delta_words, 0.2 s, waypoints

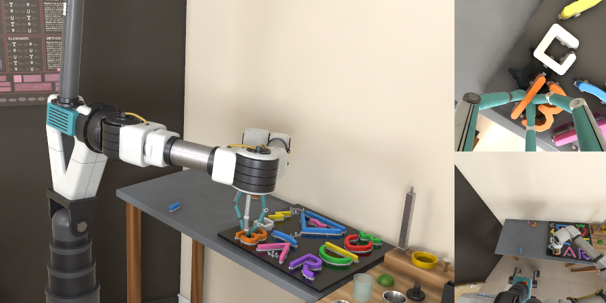R 102 804 1594, -2 100 -1, 74 1 -67, 5, tips 0 -14 198, 1 5 198, -6 5 197. Base. Camera 833, 2 32 95, 100 -5 0

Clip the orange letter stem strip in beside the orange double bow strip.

R down 11 near 1 tipaway 0 open 35t500529488i469477480m531481482 B500500500
